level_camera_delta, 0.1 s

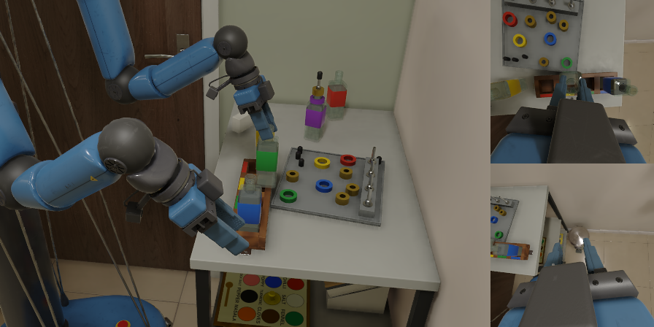R -4 534 627, 66 74 8, 12 0 -99, 42. L 67 605 1083, 40 91 -13, -32 1 -95, 24. Base. Camera 807, 1 54 84, 100 -2 0

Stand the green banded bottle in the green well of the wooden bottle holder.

R500500500 L477501456499499501487
